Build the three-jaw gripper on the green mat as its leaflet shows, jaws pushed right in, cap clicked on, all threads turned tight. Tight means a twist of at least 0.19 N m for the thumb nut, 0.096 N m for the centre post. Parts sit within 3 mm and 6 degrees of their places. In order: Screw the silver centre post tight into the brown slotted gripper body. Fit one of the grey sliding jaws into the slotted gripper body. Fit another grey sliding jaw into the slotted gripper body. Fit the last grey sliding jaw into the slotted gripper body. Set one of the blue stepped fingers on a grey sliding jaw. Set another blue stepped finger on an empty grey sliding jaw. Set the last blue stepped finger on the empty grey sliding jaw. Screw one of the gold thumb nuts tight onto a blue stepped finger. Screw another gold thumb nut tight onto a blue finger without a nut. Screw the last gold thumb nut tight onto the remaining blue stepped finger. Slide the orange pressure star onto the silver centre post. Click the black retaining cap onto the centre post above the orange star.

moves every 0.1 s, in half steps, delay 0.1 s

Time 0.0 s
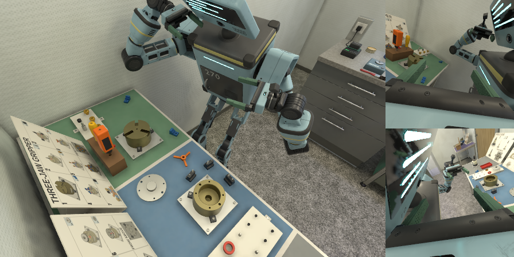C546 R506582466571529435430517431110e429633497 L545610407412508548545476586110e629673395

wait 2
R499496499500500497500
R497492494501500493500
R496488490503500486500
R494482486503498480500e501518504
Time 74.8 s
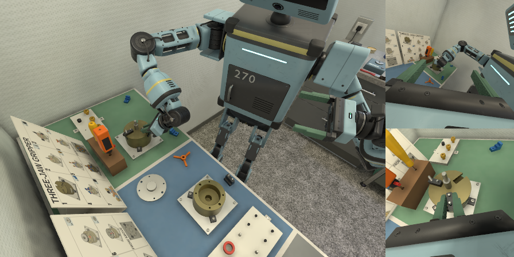C546 R454668407427564524530498595014e456593446 L577587354408507539537477590110e675639356

R488498502
R500500500
hold
hold
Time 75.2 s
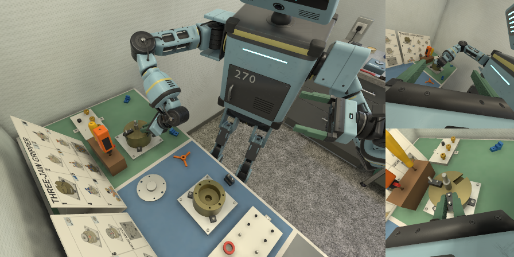C546 R453668407427564524530499595014e456593447 L577587354408507539537477590110e675639356

hold
hold
hold
R499500498500500500510
hold
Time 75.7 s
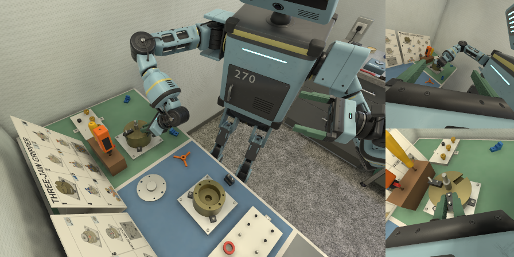C546 R453668407427564524530499595014e456593447 L577587354408507539537477590110e675639357

hold
hold
R504494499496502498500
R512482495489506499500
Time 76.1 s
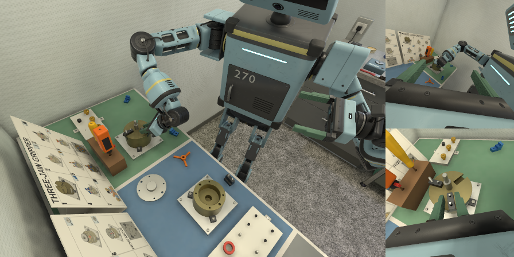C546 R453668407427564524530499595024e456593447 L577587354408507539537476590110e675639357

R522474489475516498500
R537476479455528493500
R552484472440538490510
R564494468433548488500
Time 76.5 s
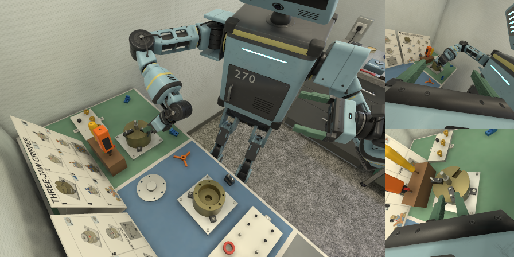C546 R460663403432571518545520587027e455592449 L577587354408507539537477590110e675639357

R569502464430554485500e500520503
R567504462431556479500e500522503
R567504462434560477500e501526504
R570508465437562474500e503534503
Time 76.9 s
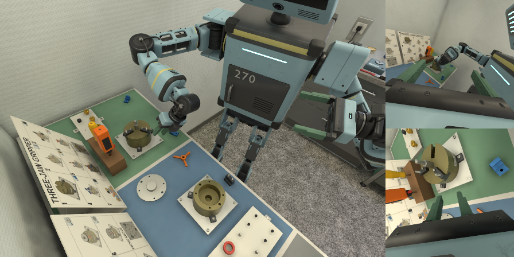C546 R474663396447584503577547543034e455596450 L577587354408507539537476590110e675639357

R570504463439564470500e504534502
R572508464445566465500e504538502
R570506463450568461500e506538501
R570506463453568459500
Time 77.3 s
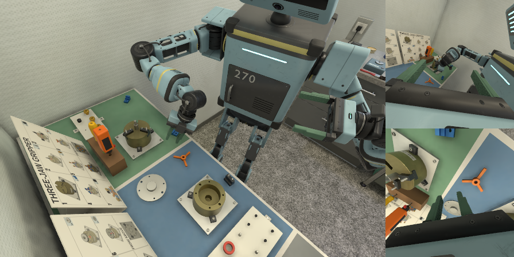C546 R489664388464592486593533482034e455604450 L577587354408507539537476590110e675639357

R570508465456568456500
R570506465460570452500
R572506464465570448500
R572506464471568446500e517550502
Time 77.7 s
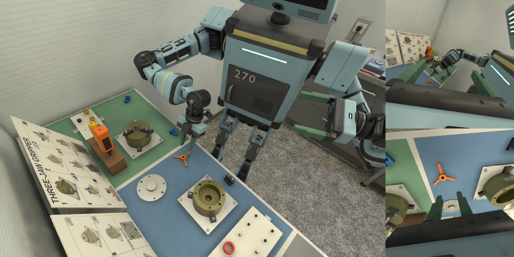C546 R504666380484594471574491433034e458614450 L577587354408507539537477590110e675639357

R572508464476568442500e520552502
R570508465479568440500e525558505
R571508467483566439500e529564507
R570506465488564435500e535566508
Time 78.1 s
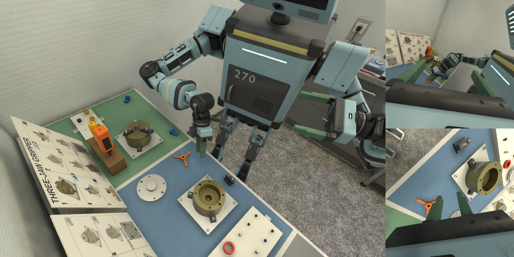C546 R519667373506590457521457412034e462626450 L577587354408507539537477590110e675639357

R572508464492562431500e540570511
R570510465497560430500e546570511
R570512468501556429500e564584517
R569514471505552431500e598608528
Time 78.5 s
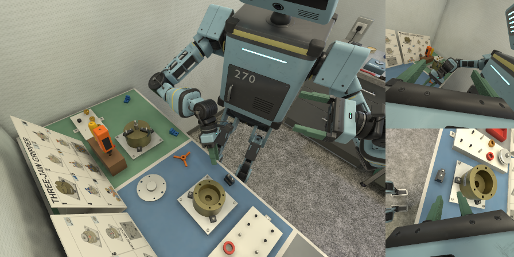C546 R535669365527580446458459419034e471640452 L577587354408507539537477590110e675639356

R564516473508546434500e622612534
R551518476507538445500e621590533
R537520482507526461500e599562525
R525518490504516473500e568538516
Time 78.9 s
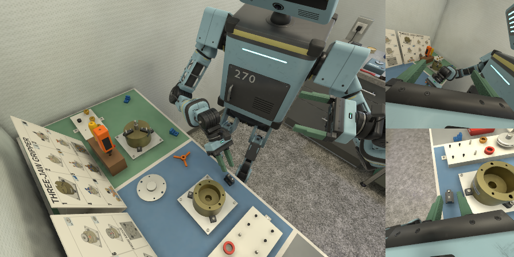C546 R547672359542567439423491437034e494661458 L577587354408507539537477590110e675639357

R513512494503510485500e537520511
Re517508504
R502500499
hold
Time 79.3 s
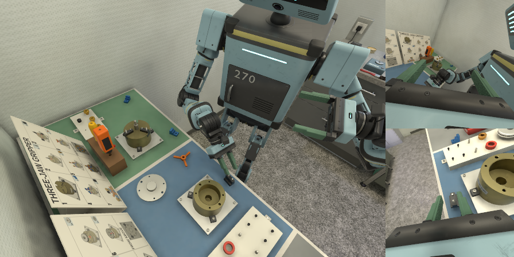C546 R549674358545564438419500442034e504667461 L577587354408507539537477590110e675639356

hold
hold
R498510494e517506502
R498524488e535512502
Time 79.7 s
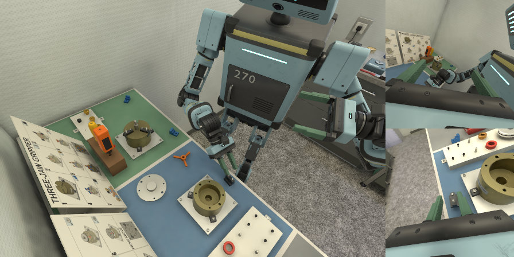C546 R549675358545564438419500442034e504667461 L577587354408507539537477590110e675639356

R504536486e547514503
R508538485e545512501
R510532490e531508500
R506522495e514504499
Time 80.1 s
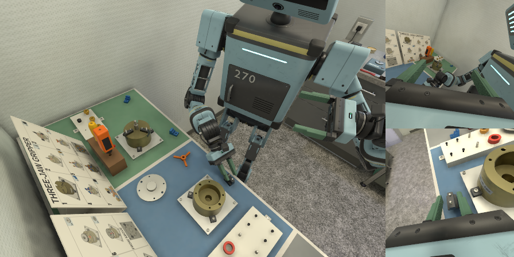C546 R550682355545564438419500442034e512669461 L577587354408507539537477590110e675639357

Re504500499
R500502497
hold
R500502500500500500466
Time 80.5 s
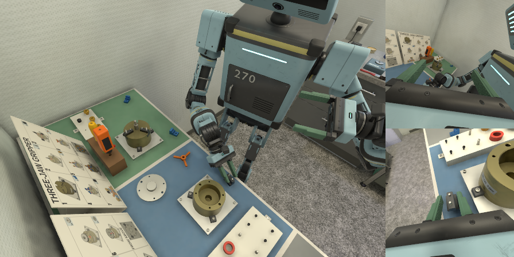C546 R550684354545564438419500442034e514670461 L577587354408507539537477590110e675639357

hold
hold
hold
hold
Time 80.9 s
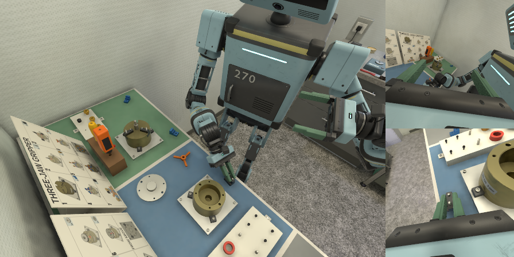C546 R550684354545564437419500442015e514670461 L577587354408507539537477590110e675639357

hold
R500480513
R499460527e515506511
R493442545500502500500e540514524
R481434562500504500500e541514536
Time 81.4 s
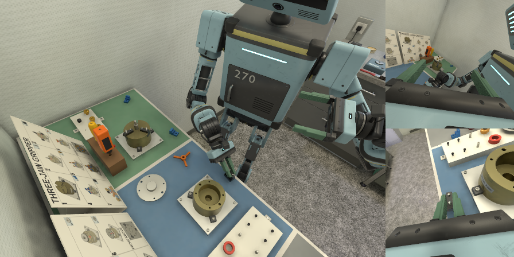C546 R550679358544564438419500442014e515671463 L577587354408507539537477590110e675639357

R464434576500506500500e536512543
R448442582500506500500e518510550
R435454585502508499500e492506556
R423460582502510499500e469500560
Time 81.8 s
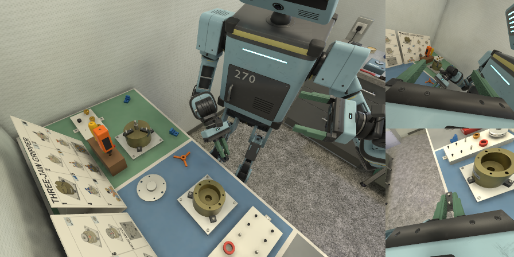C546 R542666375542564436416500446014e522673472 L577587354408507539537476590110e675639357

R413470577502510499500e460496562
R407478572500510500500e456492563
R401484566500510500500
R397490564500510500500
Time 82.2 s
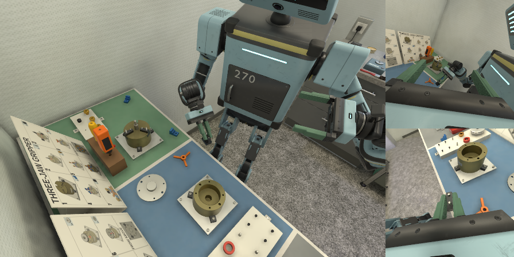C546 R523660391537565433412500452014e514673485 L577587354408507539537476590110e675639357

R394490567500510500500
R400490570500510500500
R402488573500512500500
R403488575500512500500
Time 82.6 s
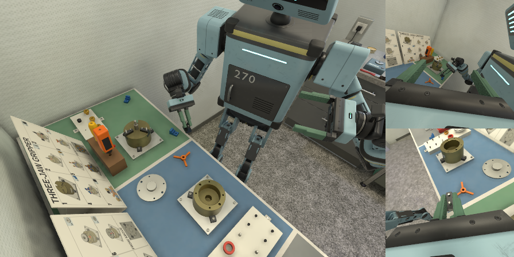C546 R499657407531565431409500459014e506668503 L577587354408507539537477590110e675639356

R402490573500512500500
R400494570500512500500
R396502563500512500500e482472544
R390508555500512500500
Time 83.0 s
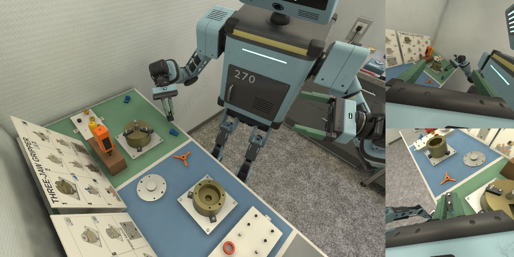C546 R478656422525565428406500467014e502662514 L577587354408507539537477590110e675639356

R388514546500510500500
R387520539500510500500
R394526526500510500500
R405532511500510500500
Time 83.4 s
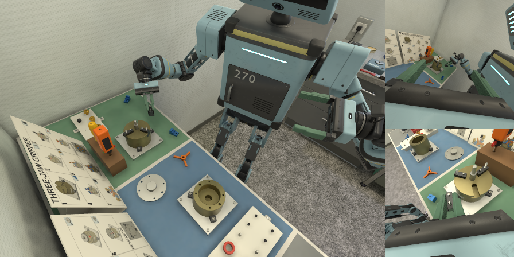C546 R455660430520565426404501474014e496658516 L577587354408507539537476590110e675639357

R424532496
R443530488500504503500
R466524484501504502500
R483514486
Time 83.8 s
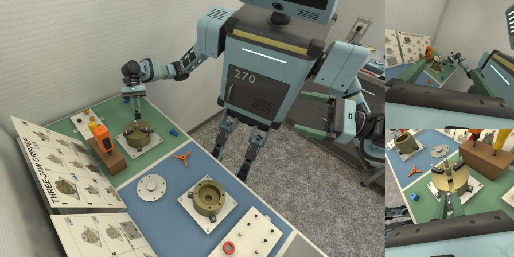C546 R442666428518565426403500477014e491657512 L577587354408507539537476590110e675639357

R492506494
hold
hold
hold
hold
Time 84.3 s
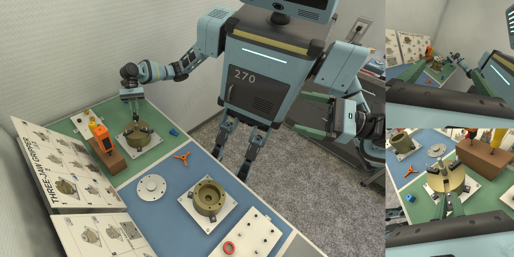C546 R441667427517565426402500478014e490657511 L577587354408507539537477590110e675639357

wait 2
R503498497498500501500
R506498495
R508498494497498503500
R506498492
R505500491
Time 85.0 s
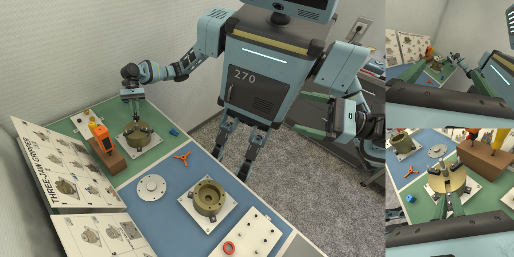C546 R442667426517564425403499477014e491657511 L577587354408507539537477590110e675639357

R503500487
R501498489
R504498489
R504498489
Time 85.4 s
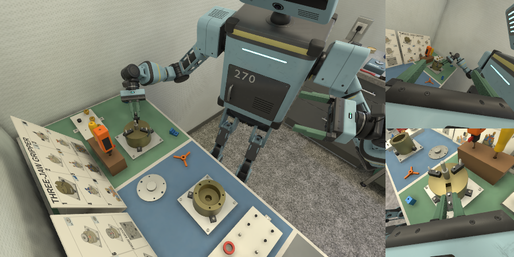C546 R442667424517564425403499477014e491658510 L577587354408507539537477590110e675639357

R504498489
R504498489
R504498489
R504498489
